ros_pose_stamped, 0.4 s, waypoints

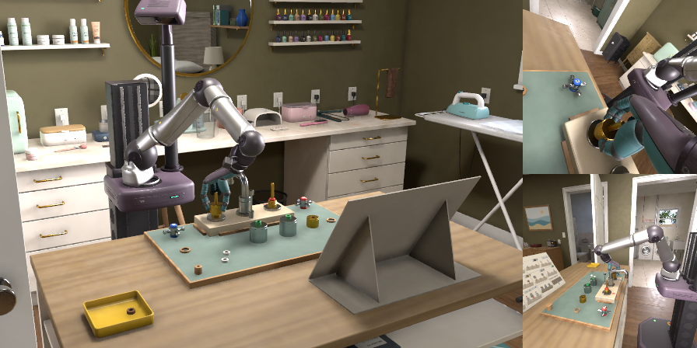R 489 107 90, 0 -1 -100, -79 -62 0, 33, tips 15 21 125, 24 69 126, 6 69 126, -10 40 66, -21 39 59. Base. Camera 2002 -533 674, -85 45 -28, 47 89 1
pose: {position: {x: 0.4889, y: 0.1071, z: 0.0896}, orientation: {x: 0.899, y: -0.437, z: 0.003, w: 0.003}}
gripper: {position: 0.0327}
thumb: {thumb_x: 0.0148, thumb_y: 0.0214, thumb_z: 0.1247}
index: {index_x: 0.0241, index_y: 0.0690, index_z: 0.1256}
middle: {middle_x: 0.0063, middle_y: 0.0691, middle_z: 0.1260}
ring: {ring_x: -0.0097, ring_y: 0.0399, ring_z: 0.0659}
little: {little_x: -0.0210, little_y: 0.0388, little_z: 0.0594}
base: {forward: 0.0000, left: 0.0000, turn_left: 0.000}

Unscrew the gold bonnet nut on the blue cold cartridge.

pose: {position: {x: 0.4900, y: 0.1079, z: 0.0883}, orientation: {x: 0.944, y: -0.330, z: 0.001, w: 0.002}}
gripper: {position: 0.0141}
thumb: {thumb_x: 0.0187, thumb_y: 0.0574, thumb_z: 0.1115}
index: {index_x: 0.0221, index_y: 0.0520, index_z: 0.1204}
middle: {middle_x: 0.0054, middle_y: 0.0520, middle_z: 0.1187}
ring: {ring_x: -0.0097, ring_y: 0.0405, ring_z: 0.0613}
little: {little_x: -0.0202, little_y: 0.0393, little_z: 0.0552}
